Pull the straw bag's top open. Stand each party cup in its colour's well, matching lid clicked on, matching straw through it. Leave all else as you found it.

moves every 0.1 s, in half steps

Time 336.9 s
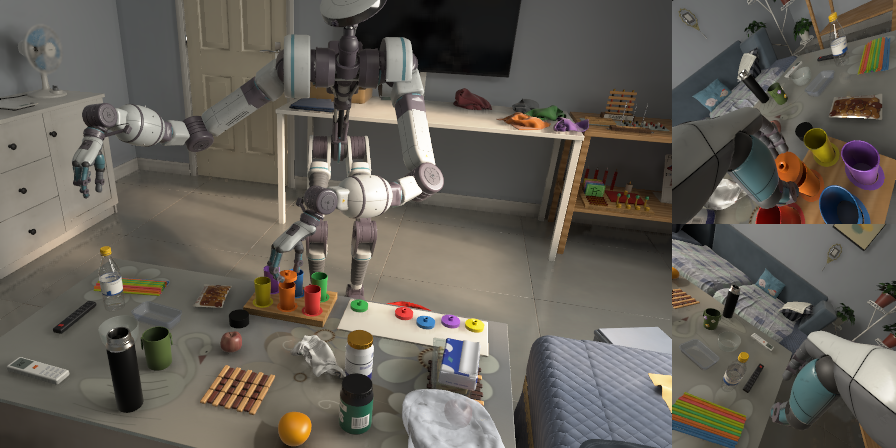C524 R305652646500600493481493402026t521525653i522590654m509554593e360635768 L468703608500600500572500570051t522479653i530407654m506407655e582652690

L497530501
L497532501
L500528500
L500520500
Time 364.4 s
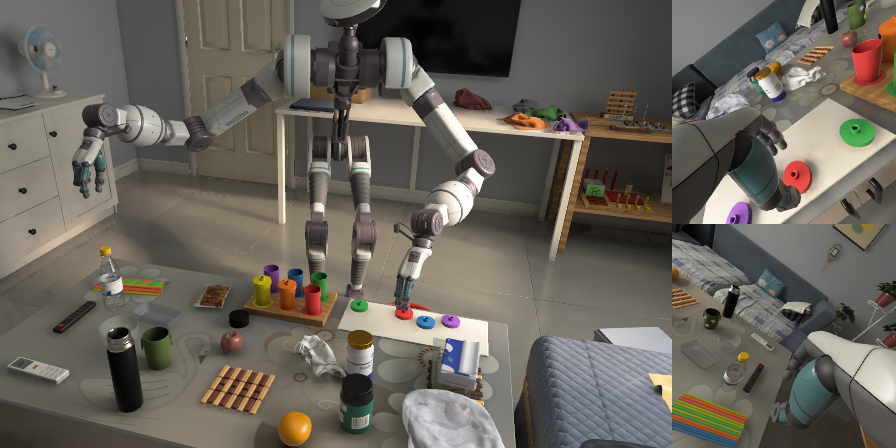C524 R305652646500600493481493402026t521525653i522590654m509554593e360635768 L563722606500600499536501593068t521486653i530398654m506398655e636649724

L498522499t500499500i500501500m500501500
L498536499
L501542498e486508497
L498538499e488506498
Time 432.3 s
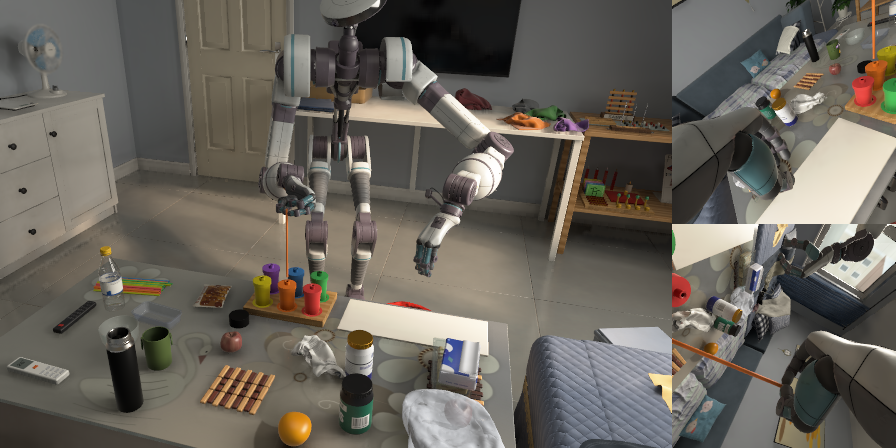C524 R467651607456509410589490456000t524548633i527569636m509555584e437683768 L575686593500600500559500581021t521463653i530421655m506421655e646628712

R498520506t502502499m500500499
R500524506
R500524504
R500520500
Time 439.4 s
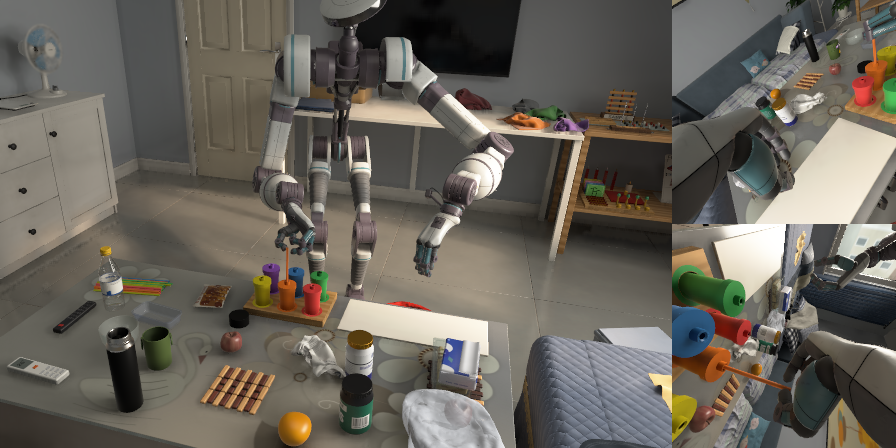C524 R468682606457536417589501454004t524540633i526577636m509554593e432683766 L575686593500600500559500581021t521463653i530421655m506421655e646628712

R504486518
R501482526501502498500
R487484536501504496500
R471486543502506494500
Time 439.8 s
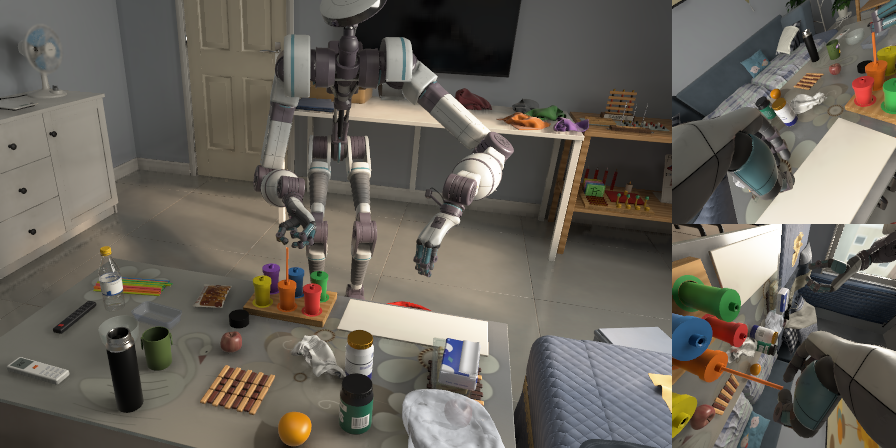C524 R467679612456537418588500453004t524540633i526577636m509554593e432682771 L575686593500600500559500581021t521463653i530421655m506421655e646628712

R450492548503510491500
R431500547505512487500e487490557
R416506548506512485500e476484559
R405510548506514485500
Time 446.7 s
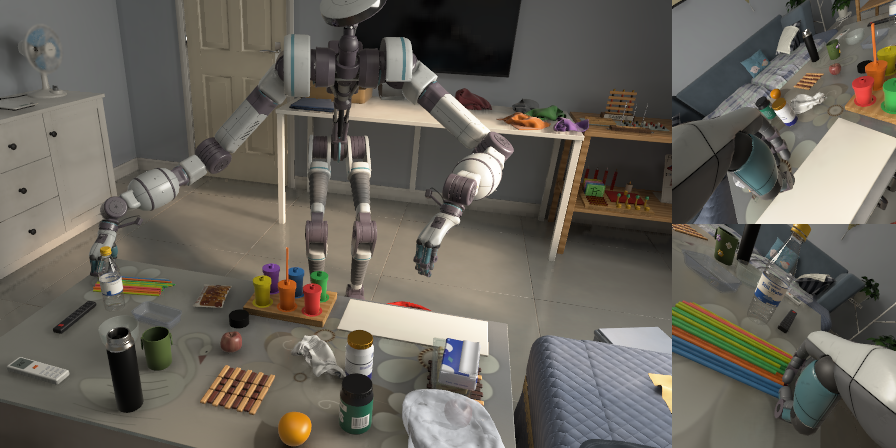C524 R301739653500600493482493402000t524545633i527572635m509554593e378655760 L575686593500600500559500581021t521463653i530421655m506421655e646628712

R510500502i500500501
R513500500
R509502499
hold
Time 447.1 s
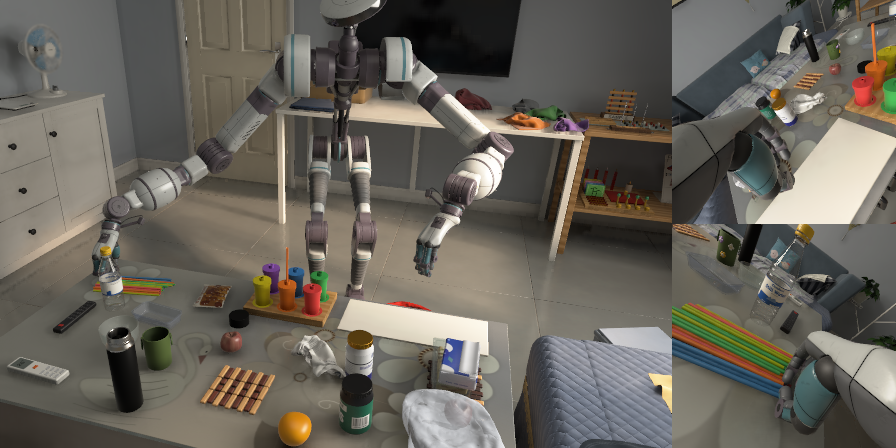C524 R303739654500600493481493402000t524545633i527572636m509554593e379656762 L575686593500600500559500581021t521463653i530421655m506421655e646628712

R498502499t500499500
hold
R500502500
Ri500500499
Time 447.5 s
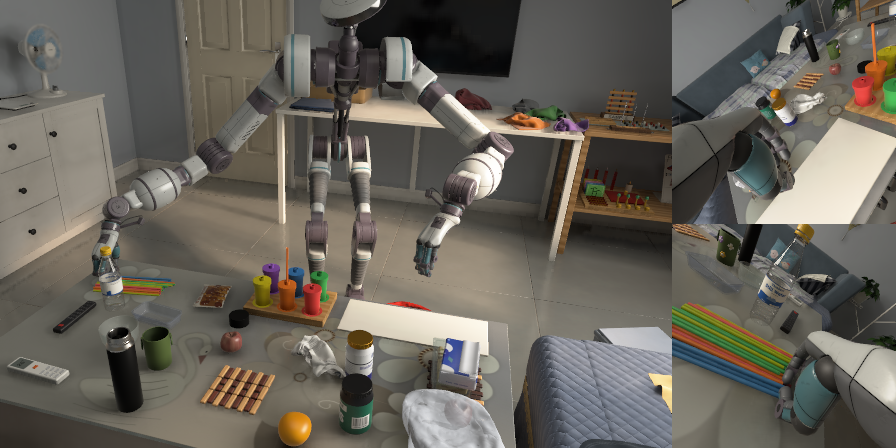C524 R303739653500600493482493402000t524545633i527572636m509554593e379656762 L575686593500600500559500581021t521463653i530421655m506421655e646628712

hold
hold
hold
Rt500500501
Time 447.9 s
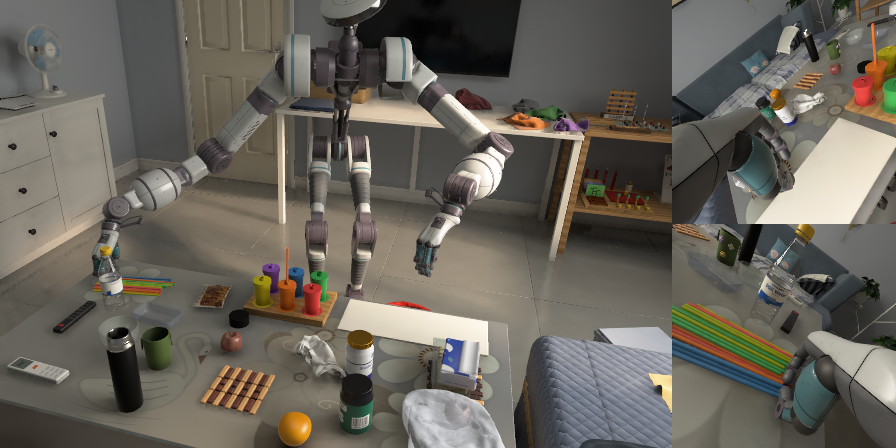C524 R303739654500600493482493402000t524545633i527572635m509554593e379656762 L575686593500600500559500581021t521463653i530421655m506421655e646628712

Rt500504500i500496500
hold
Rt500500499i499500500
Rt500501499i500499499m500500497
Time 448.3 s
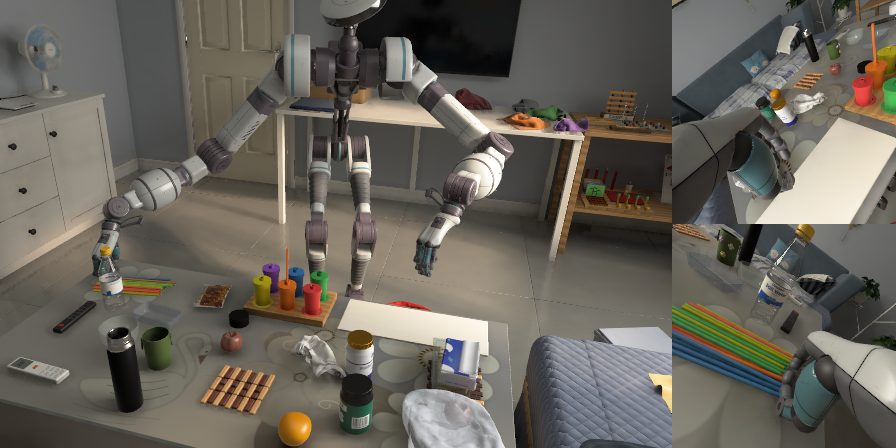C524 R303739654500600493482493402000t524547633i527570635m509554593e379656762 L575686593500600500559500581021t521463653i530421655m506421655e646628712

Rt500501499m500499496
Rt500503499i500498499
R500498500t500502500m500500496
R500496500m500500496
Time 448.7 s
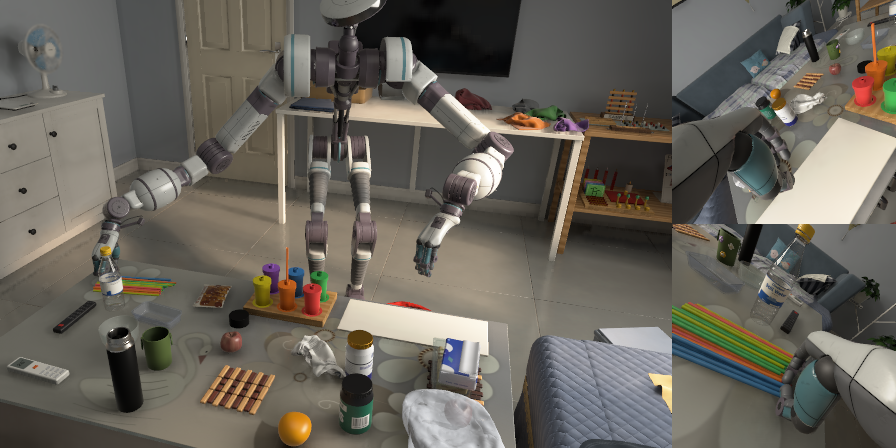C524 R303739654500600493482493402000t524548632i527570635m509553589e379656762 L575686593500600500559500581021t521463653i530421655m506421655e646628712

R500494500m500500496
R500490500m500500497
R500484500m500501497
R503476499
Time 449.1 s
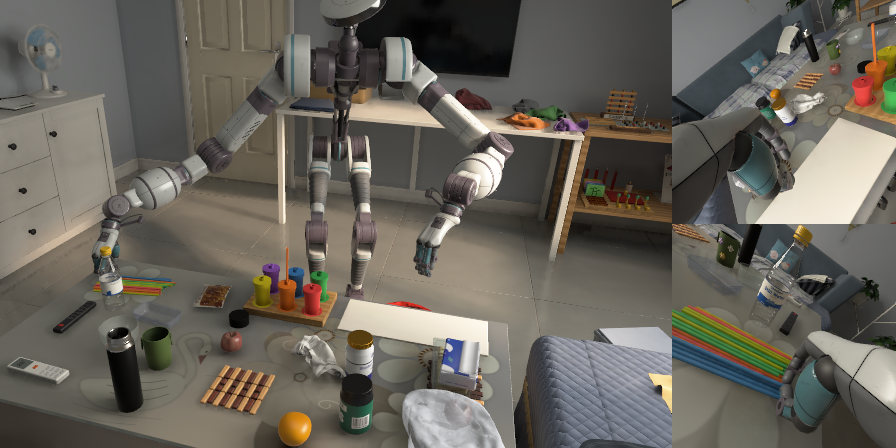C524 R303737653500600493481493402000t524548632i527570635m509554584e378655763 L575686593500600500559500581021t521463653i530421655m506421655e646628712

R509464499
R515452499
R518438498
R522428500
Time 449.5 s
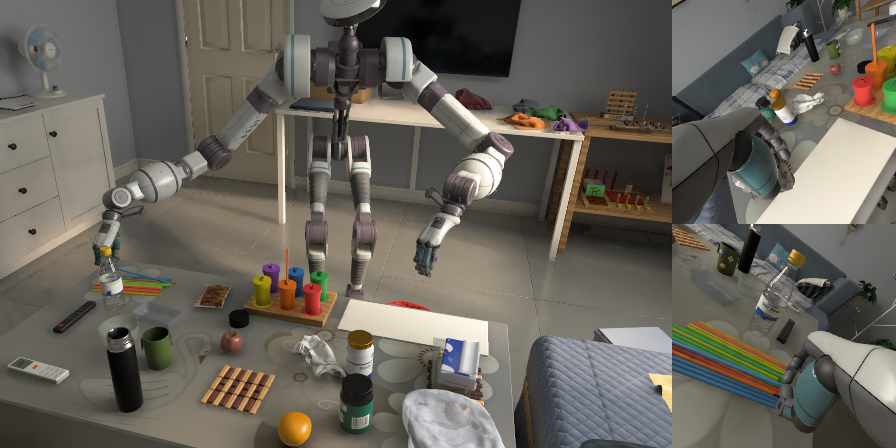C524 R306727653499600493481493402000t524548633i527569635m509555583e377654769 L575686593500600500559500581021t521463653i530421655m506421655e646628712

R522428498500500500500
R520438497
R513454499
R509470499
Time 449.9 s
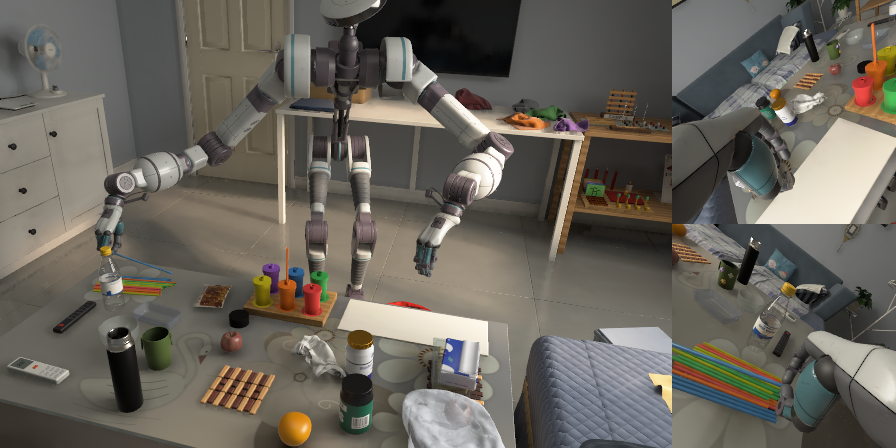C524 R310714653499600493481493402000t524548633i527569635m509555583e376652775 L575686593500600500559500581021t521463653i530421655m506421655e646628712

R504486500
hold
hold
R507494498497498501500
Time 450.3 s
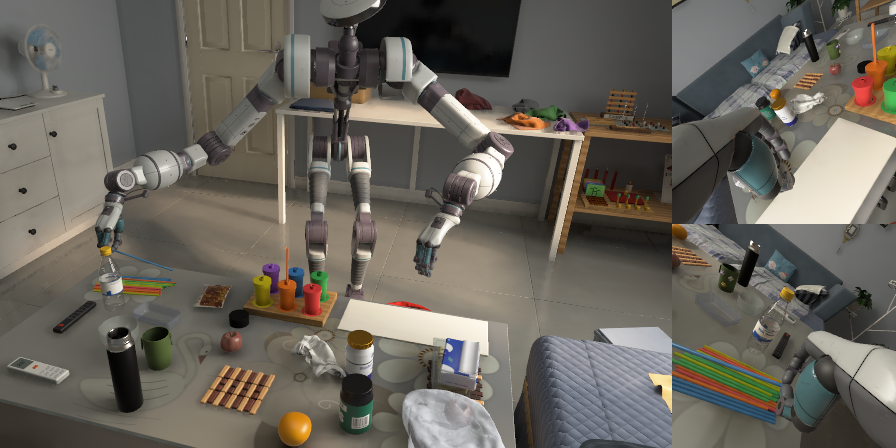C524 R310712653499600493481493402000t524548633i527569635m509555583e375652776 L575686593500600500559500581021t521463653i530421655m506421655e646628712

R513486499496494505500
R520476497493488508500
R529466498490484509500e512508524
R538456495487480512500
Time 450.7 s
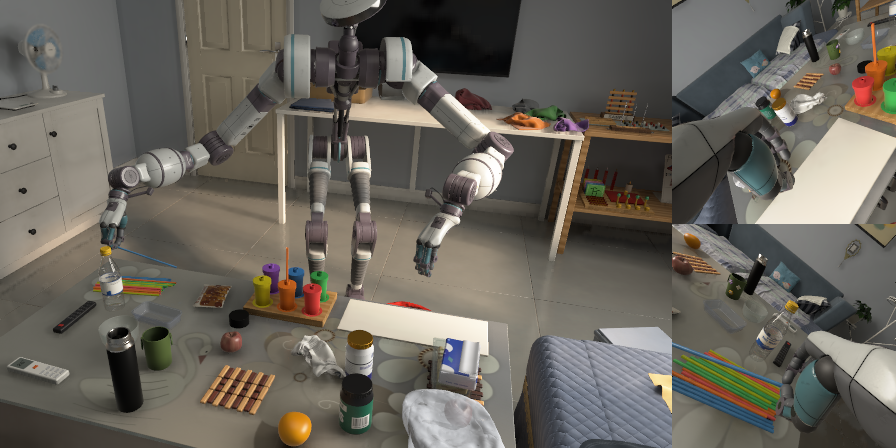C524 R315707652495599488489487401000t524548633i527569635m509555583e377653780 L575686593500600500559500581021t521463653i530421655m506421655e646628712

R545448493484476515500
R550442493481472516500
R551442494480472518500
R551442494480472518500
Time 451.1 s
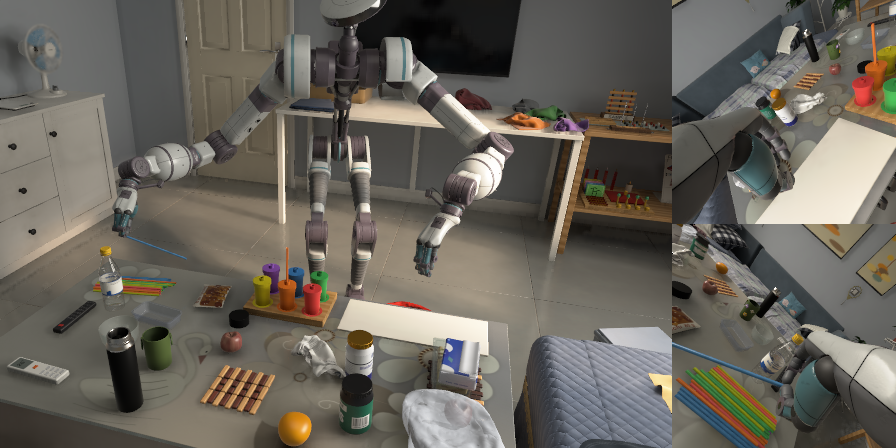C524 R325695650486595473511475404000t524548633i527569635m509555583e380653788 L575686593500600500559500581021t521463653i530421655m506421655e646628712

R551440494480472518500
R552440492481472516500
R552442492483470517500
R555444491482470519500
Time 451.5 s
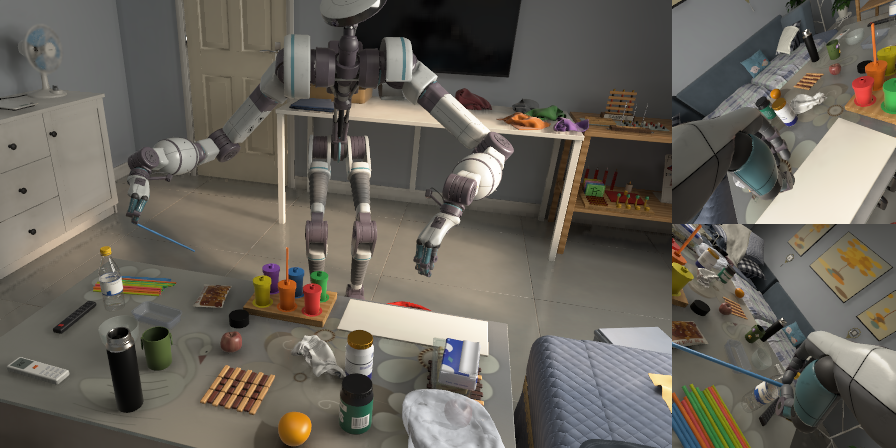C524 R335681648480588457534465413000t524548633i527569635m509555583e381653794 L575686593500600500559500581021t521463653i530421655m506421655e646628712

R561448491480472518500e517510513
R568454489481472516500e522516508
R576460486481470516500
R585466483480470518500
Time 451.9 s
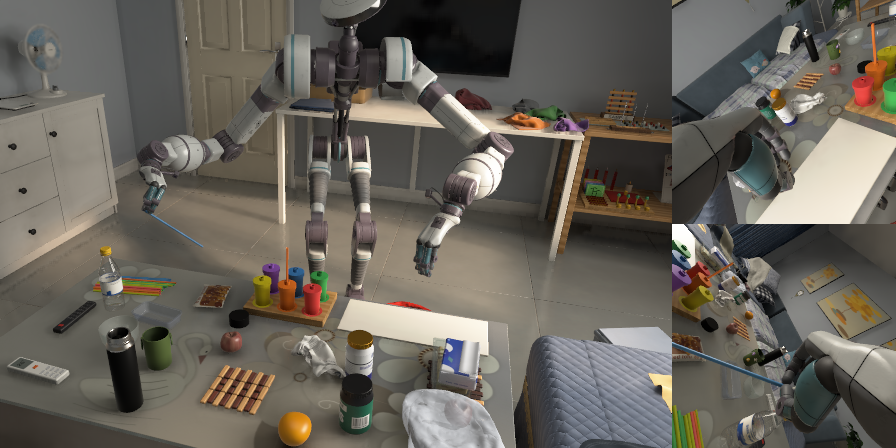C524 R350671645479578441557460428000t524548633i527569635m509555583e385655796 L575685593500600500559500581021t521463653i530421655m506421655e646628712

R592472483480472518500
R597476481481472516500
R599476481481470516500
R597476481480470518500
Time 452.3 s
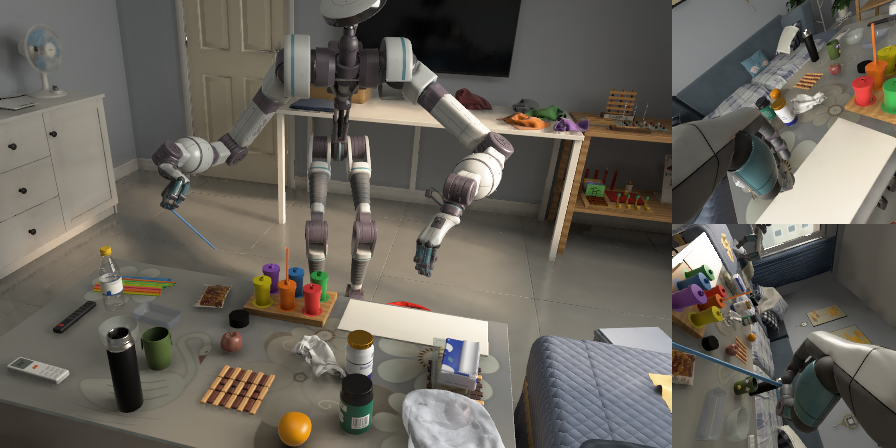C524 R371664640483566427575460447000t524548633i527569635m509555583e390659796 L575686593500600500559500581021t521463653i530421655m506421655e646628712

R599478479482470519500
R599478479482470519500
R598476479480472518500
R598476479481472516500
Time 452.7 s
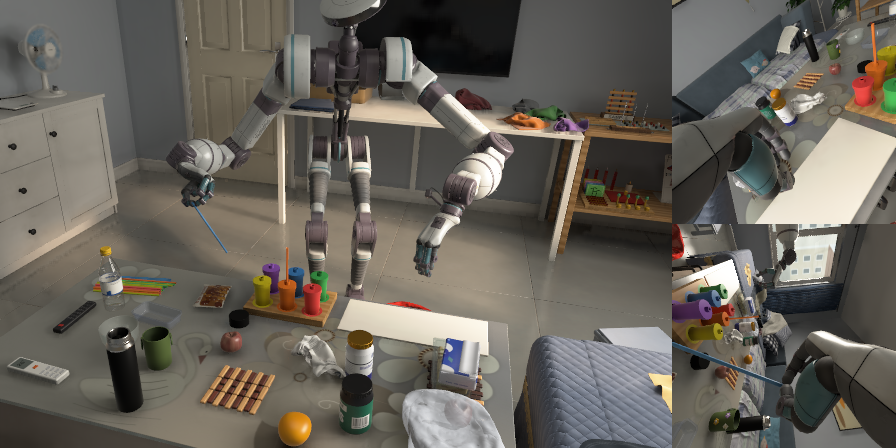C524 R392658636491552415589467470000t524548633i527569635m509555583e393662793 L575686593500600500559500581021t521463653i530421655m506421655e646628712

R598478479483470517500
R596476478482470519500
R597476481480470518500
R598476479480470518500t500502499
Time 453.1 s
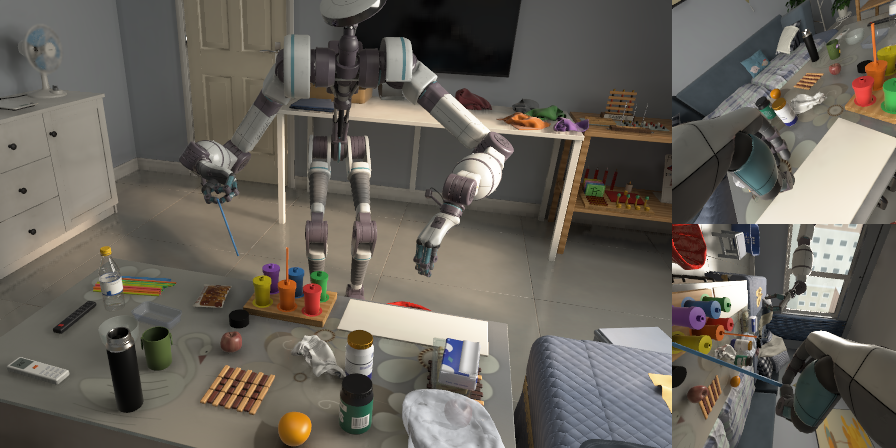C524 R414653631503540408597477494000t524548633i527569635m509555583e393664787 L575686593500600500559500581021t521463653i530421655m506421655e646628712

R596478478483472517500
R593478479483474517500
R592480483486476516500i500498500e502508454
R586486487489480513500
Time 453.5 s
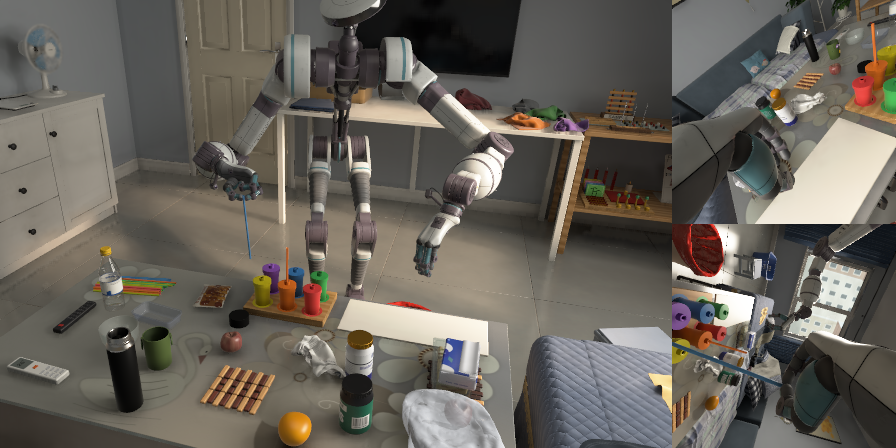C524 R434648627517529406599491514000t524549632i527569635m509555583e393666777 L575686593500600500559500581021t521463653i530421655m506421655e646628712

R582492492491484507500
R578498497494490504500
R572504501497494503500
R570506502
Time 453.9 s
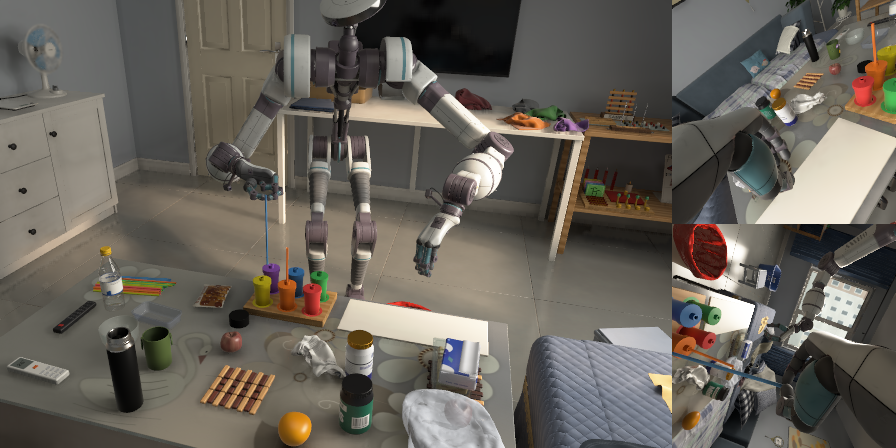C524 R451647626523525406597497522000t524549632i527569635m509555583e396668772 L575686593500600500559500581021t521463653i530421655m506421655e646628712

R569506504
R566508506e531518492
R563508504e533520493
R554506503e526516493
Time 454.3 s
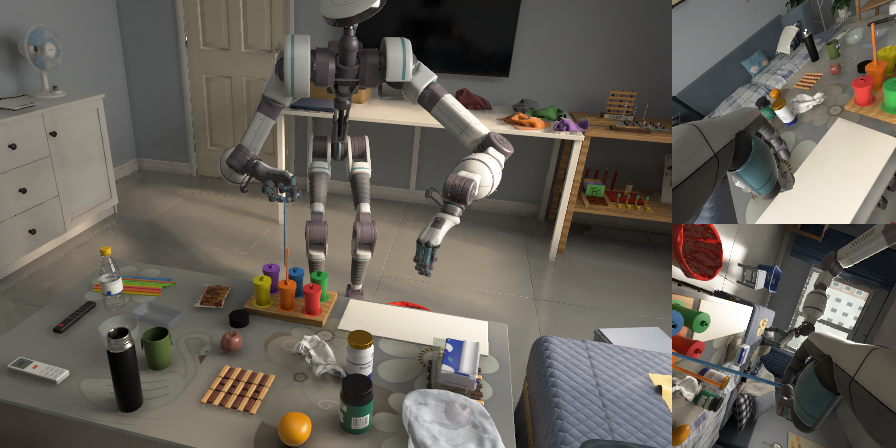C524 R466648626523525406597497523000t524549632i527569635m509555583e402671771 L575686593500600500559500581021t521463653i530421655m506421655e646628712

R544504503e521510495
R529504502e517508496
R518502503
R510502502
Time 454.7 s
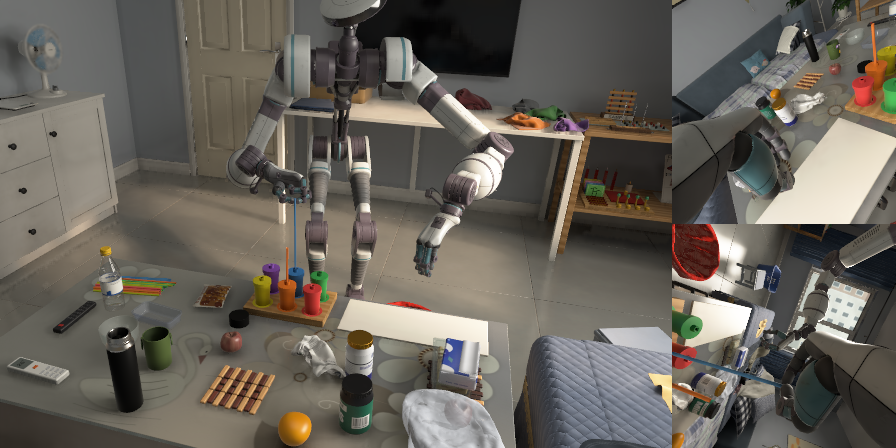C524 R473649627523525406597497523000t524549632i527569635m509555583e406673770 L575686593500600500559500581021t521463653i530421655m506421655e646629712

hold
hold
hold
R500502500504500500500
R499506502508500501500
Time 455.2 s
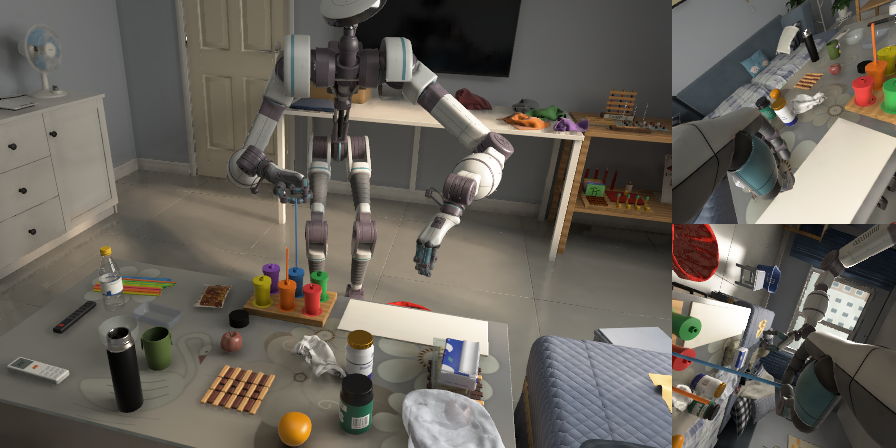C524 R473649627523526406597496523000t524549632i527569635m509555583e406673769 L575686593500600500559500581021t521463653i530421655m506421655e646628712

R499508502512500502500
R499510502516500504500
R499510502514500503500
R499508502510500502500
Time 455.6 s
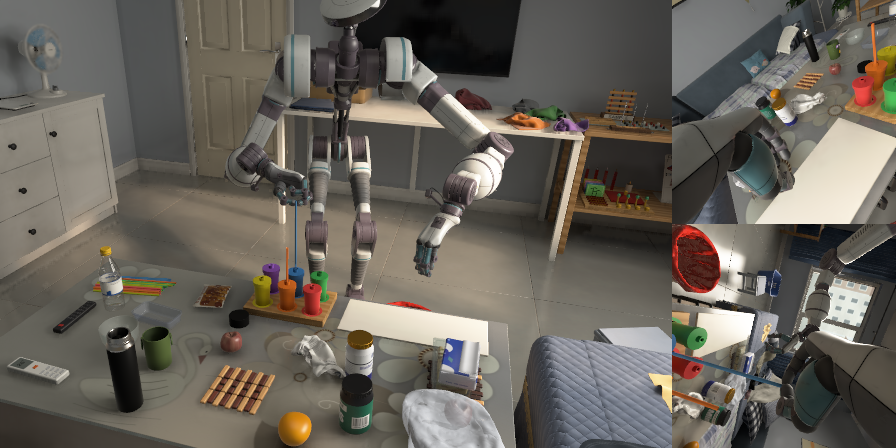C524 R473652627522535409597496522000t524549632i527569635m509555583e403672767 L575686593500600500559500581021t521463653i530421655m506421655e646628712

R499504502506500500500
hold
hold
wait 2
R501504498
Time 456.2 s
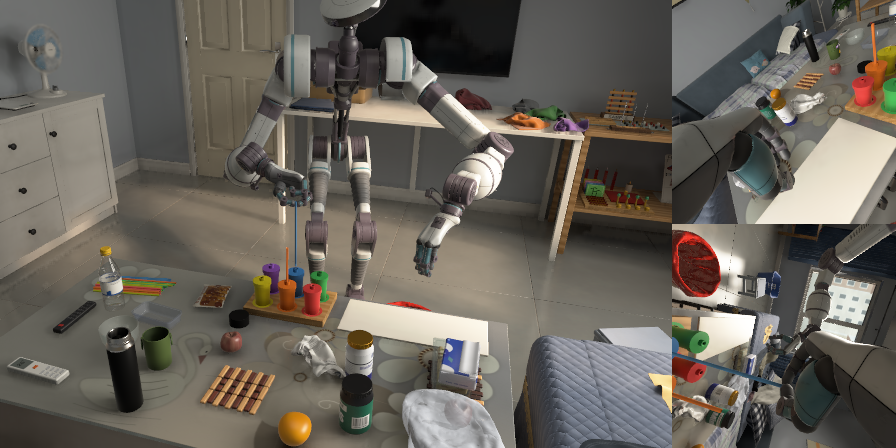C524 R473652628522538410597496522000t524549632i527569635m509555583e403672766 L575686593500600500559500581021t521463653i530421655m506421655e646628712

R501508498
R500510500
R500508500
R500506500
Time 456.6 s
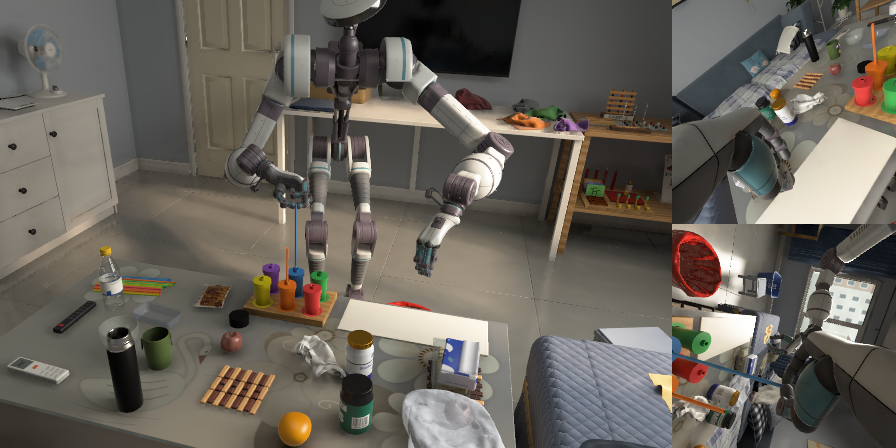C524 R473654628522538410597495522000t524549632i527569635m509555583e403672767 L575686593500600500559500581021t521463653i530421655m506421655e646628712

hold
hold
hold
R500510500
R500524500
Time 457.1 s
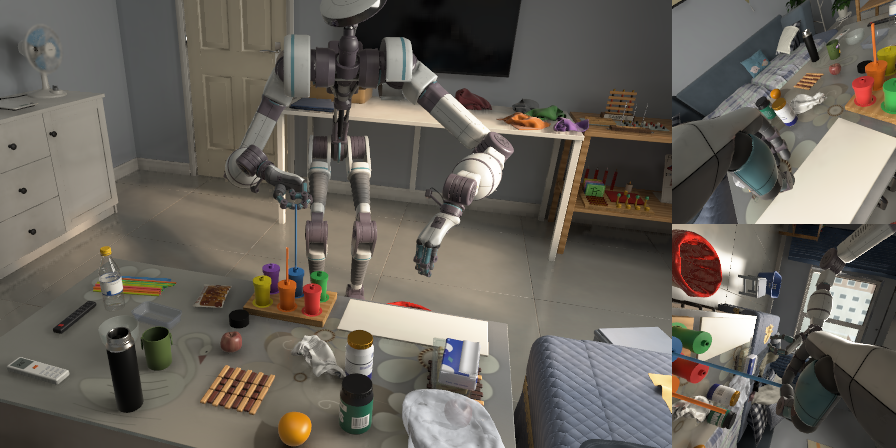C524 R473655628522538410597496522000t524549632i527569635m509555583e403672767 L575686593500600500559500581021t521463653i530421655m506421655e646628712

R500542500e512506519
R500552500e517506523
R499558502e514504525
R499558502e511504521
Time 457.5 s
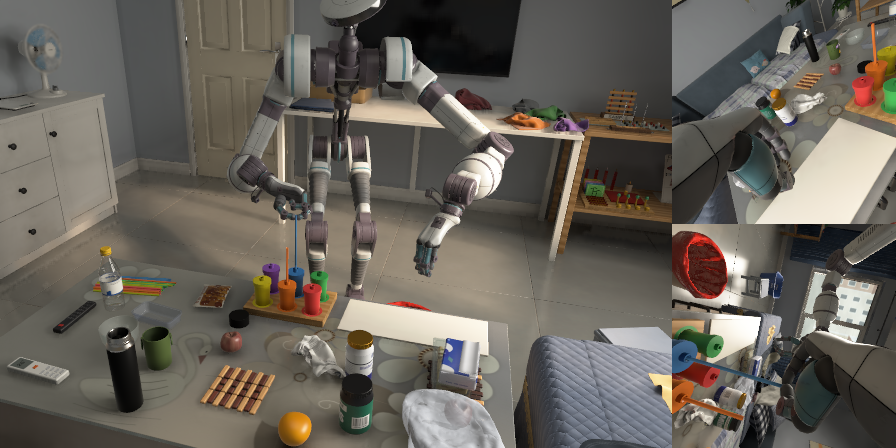C524 R473666628522538410597495522000t524549632i527569635m509555583e406673771 L575685593500600500559500581021t521463653i530421655m506421655e646628712

R500558500e511504517
R500556500e511504515
R499546502
R499532502
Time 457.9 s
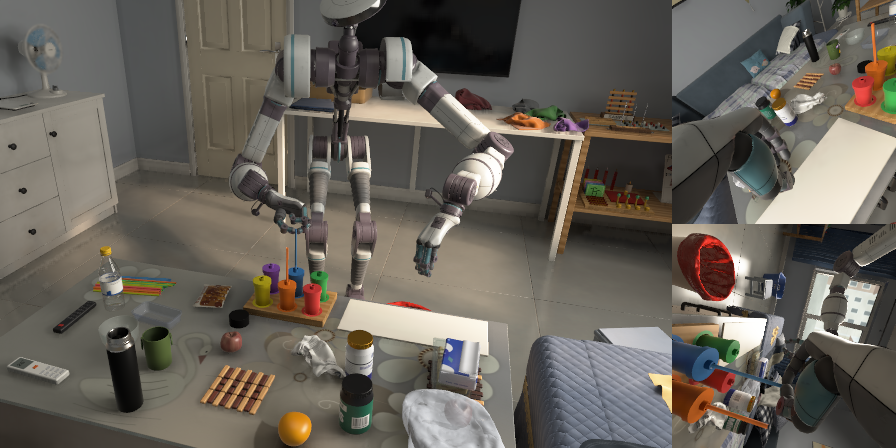C524 R473677628523538410597495522000t524549632i527569635m509555583e408674775 L575686593500600500559500581021t521463653i530421655m506421655e646628712

R500518500
Rt501502500i501497499
hold
hold
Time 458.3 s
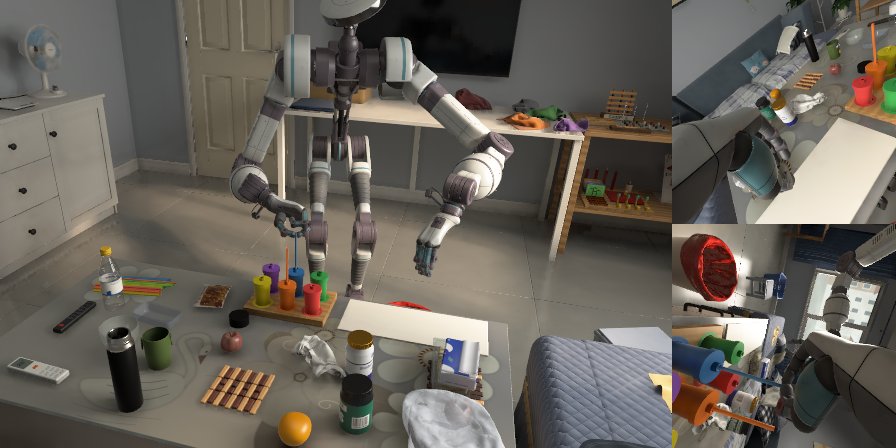C524 R473679628522538410597495522000t524549633i528569636m509555583e408674775 L575686593500600500559500581021t521463653i530421655m506421655e646628712

Ri500498499
Rt500501500i500500499
Rt500499500i500501500
Ri500501500
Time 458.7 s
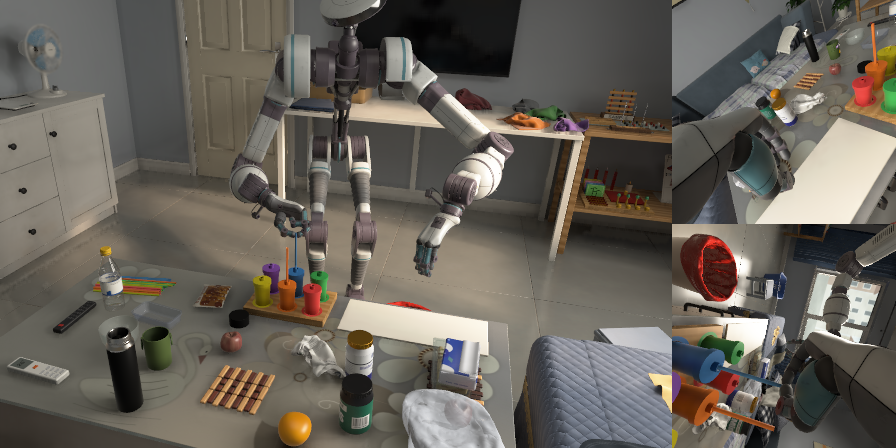C524 R473679628522538410597495522000t525549633i528569635m509555583e408674775 L575686593500600500559500581021t521463653i530421655m506421655e646628712

Rt500498500i500501500
Rt500497500i500503500m500500503
Rt500493500i499506500m500500506
Ri499506500m500500507
